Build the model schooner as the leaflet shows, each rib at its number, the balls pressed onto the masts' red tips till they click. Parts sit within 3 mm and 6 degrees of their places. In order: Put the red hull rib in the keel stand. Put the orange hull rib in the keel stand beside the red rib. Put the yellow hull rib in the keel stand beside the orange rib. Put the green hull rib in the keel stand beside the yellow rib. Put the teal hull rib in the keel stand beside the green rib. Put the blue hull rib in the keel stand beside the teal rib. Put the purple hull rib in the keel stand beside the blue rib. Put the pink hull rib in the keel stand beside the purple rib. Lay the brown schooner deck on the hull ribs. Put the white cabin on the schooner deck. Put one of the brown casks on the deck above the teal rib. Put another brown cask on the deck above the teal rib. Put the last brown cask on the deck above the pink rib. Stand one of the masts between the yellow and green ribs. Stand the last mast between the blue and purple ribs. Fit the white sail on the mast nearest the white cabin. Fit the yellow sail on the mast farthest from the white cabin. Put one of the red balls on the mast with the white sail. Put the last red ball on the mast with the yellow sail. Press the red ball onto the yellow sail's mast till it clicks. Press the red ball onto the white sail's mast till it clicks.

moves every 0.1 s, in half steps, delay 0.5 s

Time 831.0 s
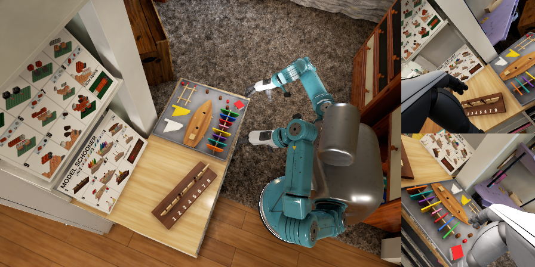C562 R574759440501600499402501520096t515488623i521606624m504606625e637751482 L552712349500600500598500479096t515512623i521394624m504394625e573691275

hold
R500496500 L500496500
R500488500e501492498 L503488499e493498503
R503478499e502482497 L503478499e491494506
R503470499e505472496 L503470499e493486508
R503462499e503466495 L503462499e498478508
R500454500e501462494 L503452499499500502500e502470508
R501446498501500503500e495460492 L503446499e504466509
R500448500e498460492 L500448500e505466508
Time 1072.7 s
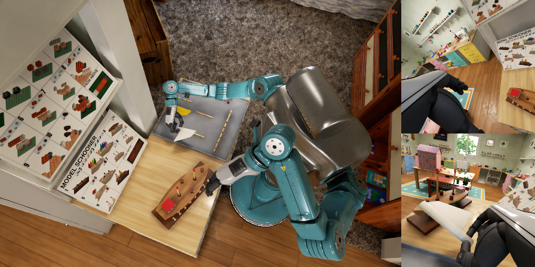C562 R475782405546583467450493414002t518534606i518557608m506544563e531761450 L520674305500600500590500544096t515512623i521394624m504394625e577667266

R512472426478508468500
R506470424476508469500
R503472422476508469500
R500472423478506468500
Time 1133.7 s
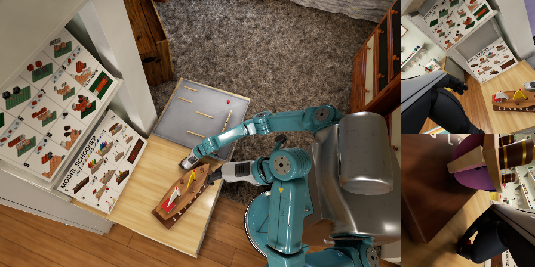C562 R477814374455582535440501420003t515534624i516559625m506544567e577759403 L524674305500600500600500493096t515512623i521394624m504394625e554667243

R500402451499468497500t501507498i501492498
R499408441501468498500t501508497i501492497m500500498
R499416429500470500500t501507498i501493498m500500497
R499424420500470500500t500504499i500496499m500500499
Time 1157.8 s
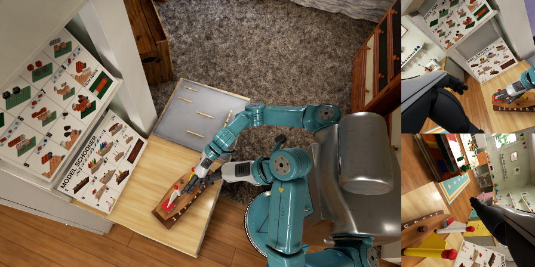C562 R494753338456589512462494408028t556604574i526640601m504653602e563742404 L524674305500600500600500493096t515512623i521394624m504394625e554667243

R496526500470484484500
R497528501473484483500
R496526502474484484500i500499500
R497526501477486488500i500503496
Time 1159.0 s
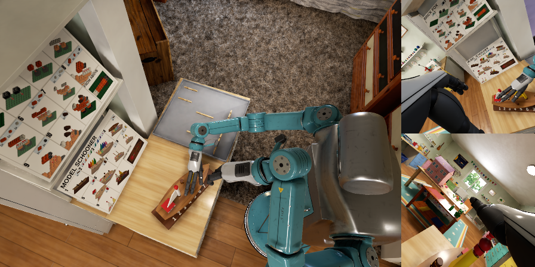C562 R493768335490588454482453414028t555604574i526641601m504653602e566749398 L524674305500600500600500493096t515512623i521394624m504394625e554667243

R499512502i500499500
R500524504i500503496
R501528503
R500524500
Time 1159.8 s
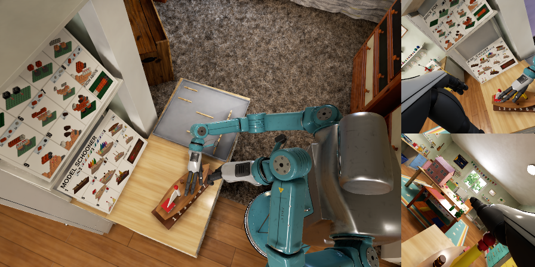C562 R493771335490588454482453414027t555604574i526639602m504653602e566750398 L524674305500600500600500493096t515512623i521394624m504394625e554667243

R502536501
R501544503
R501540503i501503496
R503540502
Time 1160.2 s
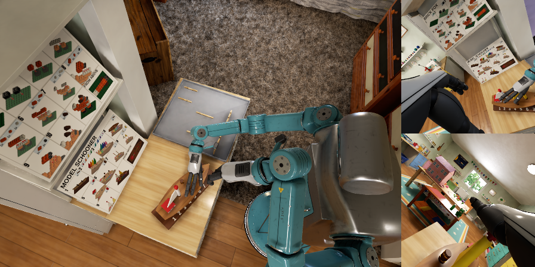C562 R493775335490588454482453414028t555604574i526641600m504653602e567751397 L524674305500600500600500493096t515512623i521394624m504394625e554667243

Ri500499500
R503540502498498496500t500500501i500503496
hold
hold
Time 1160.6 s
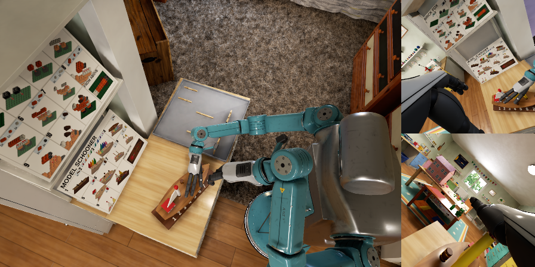C562 R493777335489588454482453414028t555604574i526641600m504653602e567751396 L525674305500600500600500493096t515512623i521394624m504394625e554667243

Rt501500500
R503544502t499500500
R503550502t499500500
R503552502t497501500i500499500
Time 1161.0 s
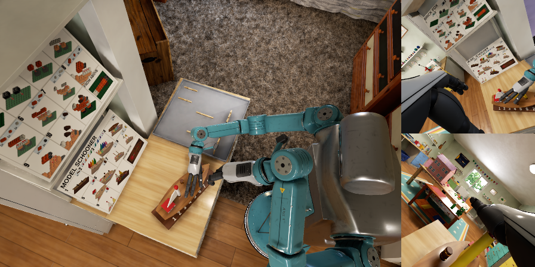C562 R492777335489589455482454413027t556604574i526639603m504653602e566751396 L525674305500600500600500493096t515512623i521394624m504394625e554667243

Rt497501500i501503496
R506552501t499501500
hold
Rt499501499
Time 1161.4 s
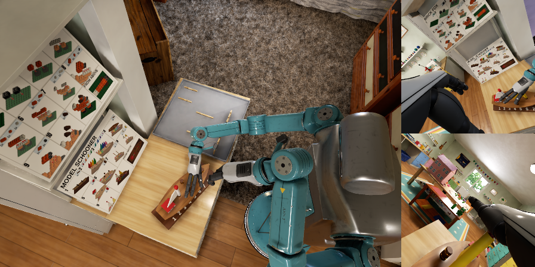C562 R492777335489589455483454413030t558603575i526641600m504653602e566751396 L525674305500600500600500493096t515512623i521394624m504394625e554667243

R505550503i500499500
R505532503i500503496
R505512503
R504492500t499500500
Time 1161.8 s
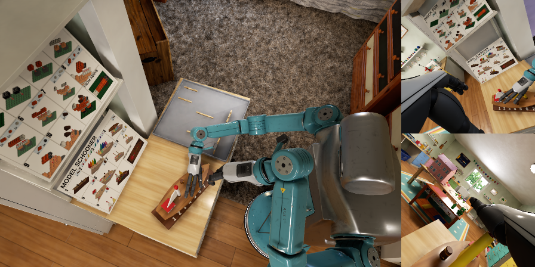C562 R492777335489589456483454413029t556604575i527640601m504653602e566750396 L525674305500600500600500493096t515512623i521394624m504394625e554667243

R505470503
R518448520
R535438542t501500501i500499500
R551450562i500503496e539504571
R560464571e550506575
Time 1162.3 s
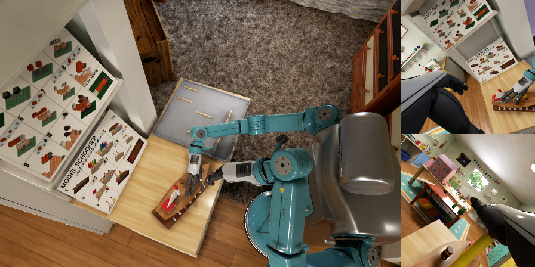C562 R493777336490589456482455412027t555604574i526640601m504653602e566751396 L525674305500600500600500493096t515512623i521394624m504394625e554667243

R564478576t501500500e557506572
R565482577
R564484579i500499500
R564486579i501503497
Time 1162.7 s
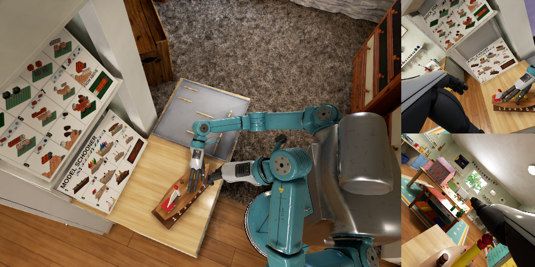C562 R497768340490588454482453413028t554604574i526640601m504653602e569751402 L524674305500600500600500493096t515512623i521394624m504394625e554667243

R565488577t501500500
R561488572
R549492558i500500499
R532496540i500500499
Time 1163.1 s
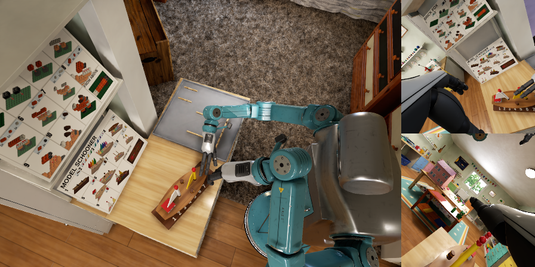C562 R508762354490588454482453414028t556604574i526641600m504653602e580752418 L524674305500600500600500493096t515512623i521394624m504394625e554667243

R515498521
Rt499500500i500503496
hold
hold
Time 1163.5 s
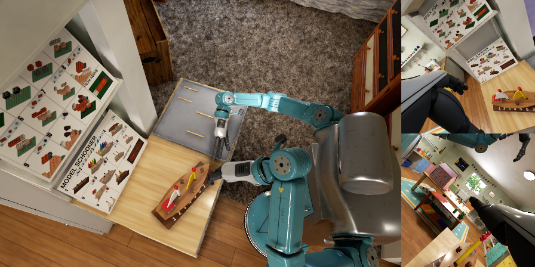C562 R521758370490588454482453414029t557604574i527642599m504653602e594751430 L524674305500600500600500493096t515512623i521394624m504394625e554667243

hold
B501500501
B508504510
B521512525
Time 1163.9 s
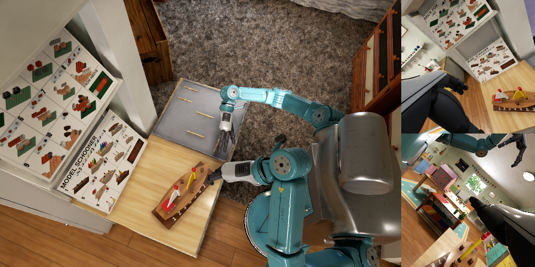C562 R527757377490588454482453414028t556604574i527640601m504653602e598750433 L524674305500600500600500493096t515512623i521394624m504394625e554667243

B533520538
B538523543
B535520539
B524513527
B509505511
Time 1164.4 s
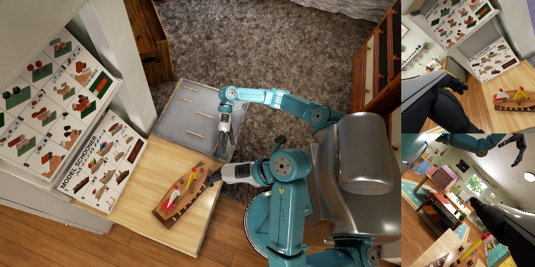C562 R524757375491588453484452413028t556604574i526640601m504653602e595750432 L523674303500600500600500495096t515512623i521394624m504394625e553667242

hold
hold
hold
hold
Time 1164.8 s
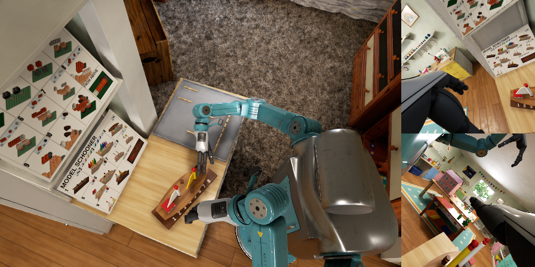C562 R501757351497588453495453412028t556604574i526640601m504653602e566750418 L508675279501600500600499508096t515512623i521394624m504394625e547667224

hold
hold
R489500484
R472500462500498500500
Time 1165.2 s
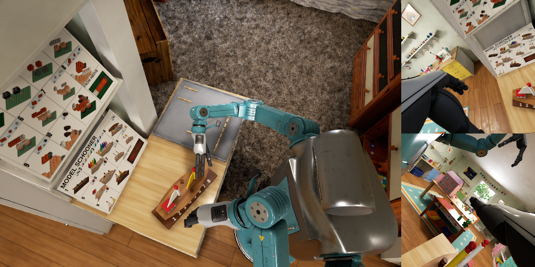C562 R501757350497588453495453412028t556604574i526640601m504653602e562749415 L509674278500600500600500508096t515512623i521394624m504394625e547667221

R454498437500496500500
R443500421500494500500
R436506409500492500500
R435514407500490500500
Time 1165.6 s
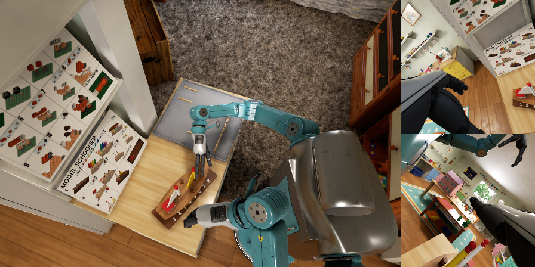C562 R500757350497588453495453412028t556604574i526640601m504653602e562750415 L509674278500600500600500508096t515512623i521394624m504394625e547667221

R437526410502490501500
R445538422501492503500
R462544447
R480544471i500499500
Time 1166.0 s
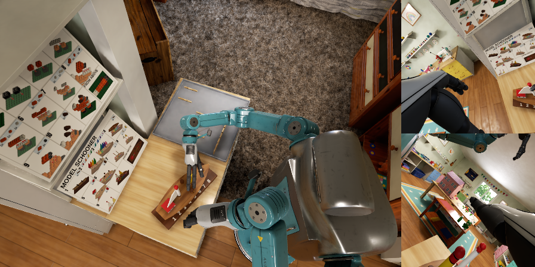C562 R490757336500588453498453412028t556604574i526641601m504653602e551750406 L508674278500600500600500508096t515512623i521394624m504394625e547667221

R492528490500500500500i500503496
hold
hold
R500500500
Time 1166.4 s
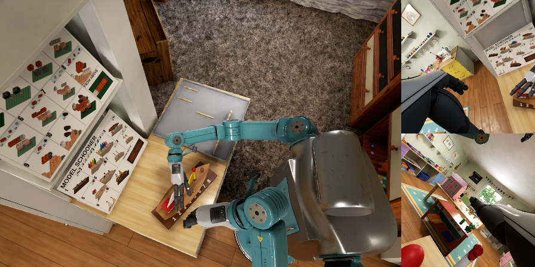C562 R478764318503588453505453412028t556604574i526641601m504653602e538748387 L508674278500600500600500508096t515512623i521394624m504394625e547667221

hold
R502508501
R503520502i500499500
R503526502i501503496
